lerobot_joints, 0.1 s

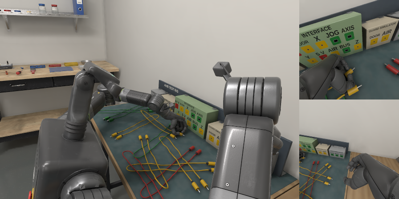R joints 1 108 63 103 -66 84 -125, 438 -314 271, 8 47 -88, 99 -17 0, 25, tips 15 27 124, 21 66 125, 4 67 125, -12 68 122, -28 69 109. L joints 119 48 -99 104 72 -56 78, 615 135 3, 3 -38 -93, -100 -10 1, 5, tips 19 -33 106, 18 -63 108, 6 -43 74, -10 -40 66, -21 -39 59. Torso joints 119. Base. Camera 57 -568 531, 44 83 -35, 89 -46 2
{"right_j1.pos": 0.9, "right_j2.pos": 107.7, "right_j3.pos": 63.4, "right_j4.pos": 103.4, "right_j5.pos": -66.1, "right_j6.pos": 84.1, "right_j7.pos": -125.5, "right_grip.pos": 26, "right_thumb_x.pos": 14.8, "right_thumb_y.pos": 26.9, "right_thumb_z.pos": 124.4, "right_index_x.pos": 21.0, "right_index_y.pos": 66.4, "right_index_z.pos": 125.2, "right_middle_x.pos": 4.1, "right_middle_y.pos": 67.1, "right_middle_z.pos": 125.4, "right_ring_x.pos": -12.4, "right_ring_y.pos": 67.6, "right_ring_z.pos": 121.7, "right_little_x.pos": -27.7, "right_little_y.pos": 69.4, "right_little_z.pos": 109.4, "left_j1.pos": 119.3, "left_j2.pos": 47.6, "left_j3.pos": -98.8, "left_j4.pos": 104.1, "left_j5.pos": 72.1, "left_j6.pos": -55.7, "left_j7.pos": 77.8, "left_grip.pos": 5, "left_thumb_x.pos": 18.7, "left_thumb_y.pos": -33.3, "left_thumb_z.pos": 105.6, "left_index_x.pos": 17.7, "left_index_y.pos": -63.1, "left_index_z.pos": 107.7, "left_middle_x.pos": 6.2, "left_middle_y.pos": -43.5, "left_middle_z.pos": 74.4, "left_ring_x.pos": -9.7, "left_ring_y.pos": -40.0, "left_ring_z.pos": 65.7, "left_little_x.pos": -21.5, "left_little_y.pos": -39.5, "left_little_z.pos": 59.3, "t1.pos": 119.2, "forward.pos": 0.0, "left.pos": 0.0, "turn_left.pos": 0.0}

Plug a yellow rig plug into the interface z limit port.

{"right_j1.pos": 1.1, "right_j2.pos": 107.7, "right_j3.pos": 63.6, "right_j4.pos": 103.4, "right_j5.pos": -66.0, "right_j6.pos": 84.3, "right_j7.pos": -125.4, "right_grip.pos": 26, "right_thumb_x.pos": 14.6, "right_thumb_y.pos": 26.9, "right_thumb_z.pos": 124.6, "right_index_x.pos": 20.9, "right_index_y.pos": 66.6, "right_index_z.pos": 125.2, "right_middle_x.pos": 4.1, "right_middle_y.pos": 66.5, "right_middle_z.pos": 125.9, "right_ring_x.pos": -12.5, "right_ring_y.pos": 67.8, "right_ring_z.pos": 121.8, "right_little_x.pos": -27.7, "right_little_y.pos": 69.3, "right_little_z.pos": 109.4, "left_j1.pos": 119.0, "left_j2.pos": 47.9, "left_j3.pos": -99.2, "left_j4.pos": 105.2, "left_j5.pos": 70.4, "left_j6.pos": -55.5, "left_j7.pos": 79.1, "left_grip.pos": 4, "left_thumb_x.pos": 17.1, "left_thumb_y.pos": -32.1, "left_thumb_z.pos": 106.3, "left_index_x.pos": 18.7, "left_index_y.pos": -58.0, "left_index_z.pos": 107.8, "left_middle_x.pos": 6.2, "left_middle_y.pos": -43.5, "left_middle_z.pos": 74.4, "left_ring_x.pos": -9.7, "left_ring_y.pos": -40.0, "left_ring_z.pos": 65.7, "left_little_x.pos": -20.8, "left_little_y.pos": -39.5, "left_little_z.pos": 58.8, "t1.pos": 119.0, "forward.pos": -0.1, "left.pos": 0.0, "turn_left.pos": 0.0}
